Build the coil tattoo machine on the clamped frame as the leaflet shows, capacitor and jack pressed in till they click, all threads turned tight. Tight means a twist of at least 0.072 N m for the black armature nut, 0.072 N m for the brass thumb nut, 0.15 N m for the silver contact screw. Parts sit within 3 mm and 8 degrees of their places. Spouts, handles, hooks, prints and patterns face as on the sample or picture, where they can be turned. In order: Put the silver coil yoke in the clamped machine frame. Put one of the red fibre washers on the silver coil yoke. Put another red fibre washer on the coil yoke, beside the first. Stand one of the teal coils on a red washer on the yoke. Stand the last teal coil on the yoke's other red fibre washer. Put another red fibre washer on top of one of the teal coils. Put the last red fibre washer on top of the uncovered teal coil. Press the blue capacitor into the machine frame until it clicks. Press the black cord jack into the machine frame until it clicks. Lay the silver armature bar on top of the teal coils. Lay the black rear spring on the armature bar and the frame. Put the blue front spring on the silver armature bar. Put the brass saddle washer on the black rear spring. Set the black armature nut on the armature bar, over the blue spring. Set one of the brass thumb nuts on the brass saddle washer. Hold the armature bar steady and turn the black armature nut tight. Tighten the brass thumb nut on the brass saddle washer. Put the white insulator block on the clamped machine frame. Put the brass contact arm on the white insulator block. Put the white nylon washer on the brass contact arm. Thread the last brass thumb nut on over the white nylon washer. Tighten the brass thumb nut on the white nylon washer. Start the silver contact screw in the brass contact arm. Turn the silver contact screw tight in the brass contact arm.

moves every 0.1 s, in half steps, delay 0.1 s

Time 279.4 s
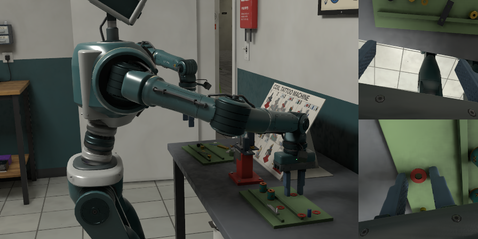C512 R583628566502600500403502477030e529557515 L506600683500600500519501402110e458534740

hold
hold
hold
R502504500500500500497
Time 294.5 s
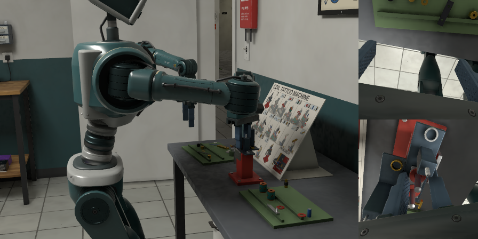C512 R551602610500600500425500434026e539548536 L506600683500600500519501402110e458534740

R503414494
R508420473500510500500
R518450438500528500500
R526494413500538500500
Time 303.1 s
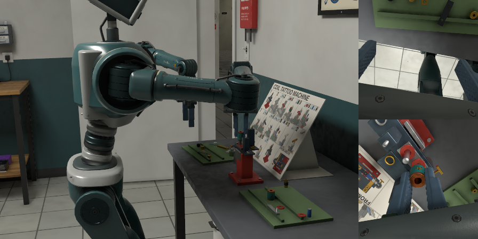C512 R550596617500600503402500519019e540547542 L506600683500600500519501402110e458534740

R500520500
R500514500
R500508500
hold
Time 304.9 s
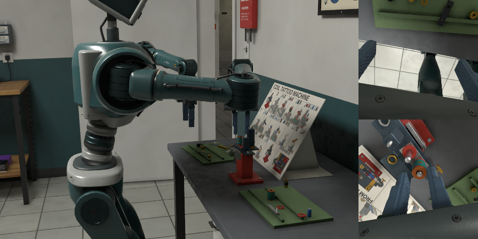C512 R550589614500600503402500520026e540544539 L506600683500600500519500402110e458534740

R524470410
R529514393498498500500
R529546391
R528562397
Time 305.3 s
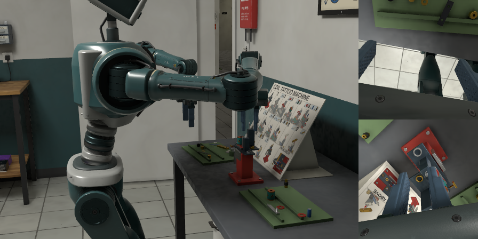C512 R555588597501600503402500519026e536543526 L506600683500600500519500402110e458534740

R525570401498500500500
R525572402
R525572406498500500500
R524570410
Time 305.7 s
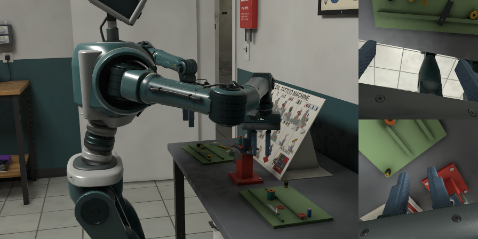C512 R561602576501600502402501519026e527549509 L506600683500600500519500402110e458534740

R521562422498498500500
R516552440
R511542463
R504532482
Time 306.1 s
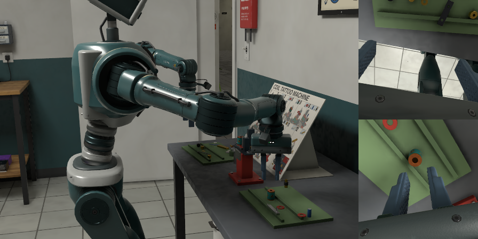C512 R565616560501600501402501518026e519553500 L506600683500600500519501402110e458534740

hold
R500504500
hold
hold
R500516500500512500504
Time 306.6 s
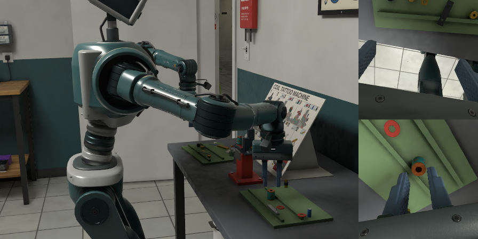C512 R565618559501600501402501518026e519553500 L506600683500600500519501402110e458534740

R498532498500522500500
R498536498500518502500
R500528500
hold
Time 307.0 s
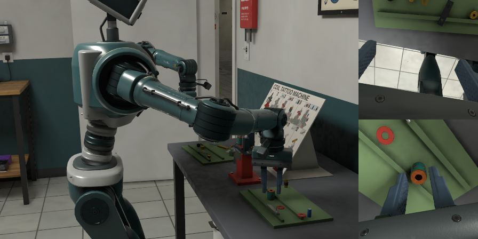C512 R565624559500600501404500528030e519556501 L506600683500600500519501402110e458534740

R500506500
hold
hold
R500500500500500500487
hold
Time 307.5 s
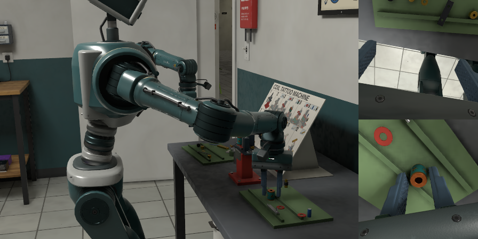C512 R565625559501600501404500528030e519556501 L506600683500600500519501402110e458534740

hold
hold
R500498500500500500496
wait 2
R500500500
hold
R500498500
R497478504
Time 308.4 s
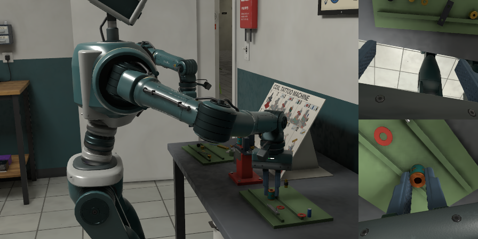C512 R565625559501600501404500528019e519556501 L506600683500600500519501402110e458534740

R497456510500496500500e504480499
R491436533498484500500e515472508
R484426558498470500500
R480422572500462500500
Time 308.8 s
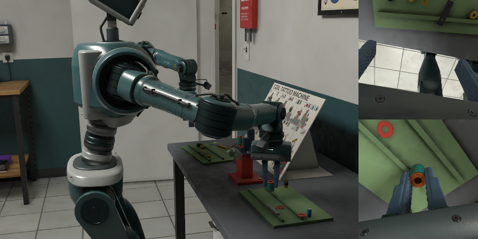C512 R564617562501600501403501524019e520553501 L506600683500600501519501402110e458534740

R480420574500462500500
R480420574500462500500
R478422576500462500500
R477424580500464502500
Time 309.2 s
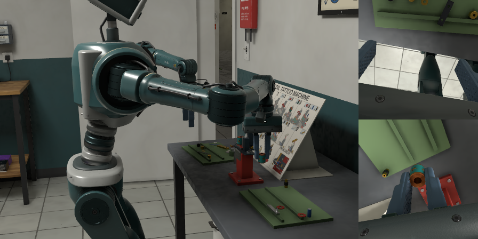C512 R559598579501600500400501493019e529546512 L506600683500600500519501402110e458534740

R477430582500464502500
R476444588500456500500
R476464590502450500500
R477492580502456500500
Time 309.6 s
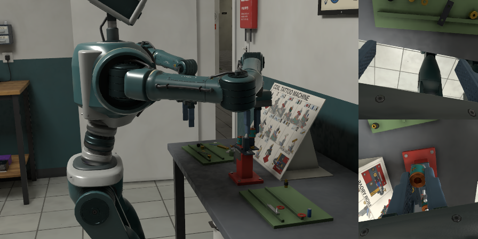C512 R554585595501600500405501468019e535542524 L506600683500600501519501402110e458534740

R482514562500468500500
R489528535500482500500
R496530514
R500520500
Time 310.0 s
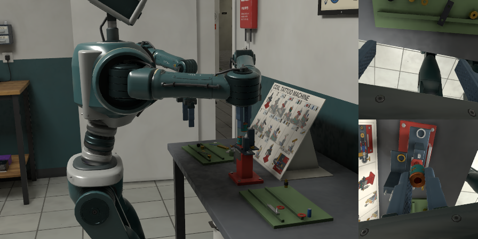C512 R551587608501600500416500445019e539543535 L506600683500600500519501402110e458534740

hold
hold
R500500500
R500500502
R499504508
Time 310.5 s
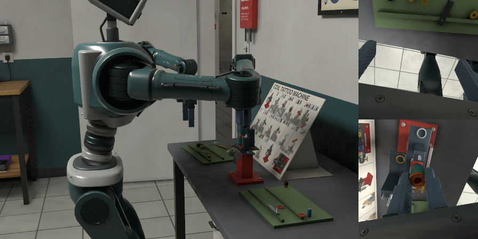C512 R551589608501600500417501445019e539544535 L506600683500600500519501402110e458534740

R498508516498498500500
R498508512
R499504506500498498500
R500504500
